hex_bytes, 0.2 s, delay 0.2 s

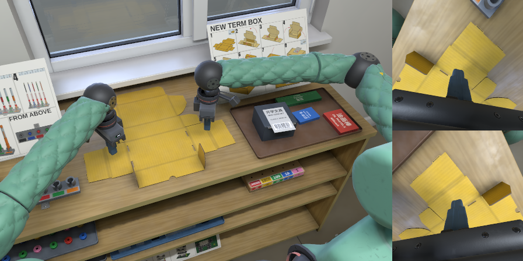R 44 819 821, 0 100 0, -9 0 -100, 0. L -255 818 711, 0 100 0, -71 0 71, 0. Base. Camera 901, 1 72 70, 100 -1 0

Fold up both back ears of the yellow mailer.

77D5DB803800800800FF978BA22801800800800FFF800800800
